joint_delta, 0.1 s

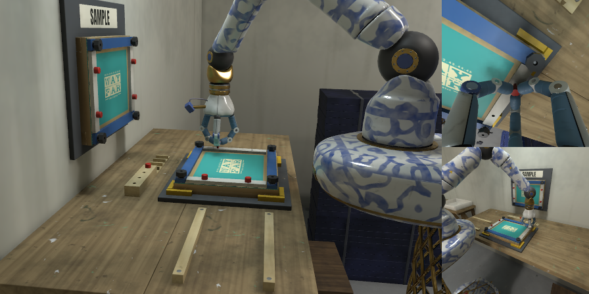R joints 21 48 -19 95 21 40 39, 472 -282 55, 0 0 -100, 2 -100 0, 9, tips 0 -13 132, 11 6 132, -11 6 132. Torso joints 572. Base. Camera 327 920 384, 11 -96 -27, -99 -12 3

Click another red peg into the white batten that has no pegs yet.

R501504501499501497499491t500516487i478487479m523486478 B500500500
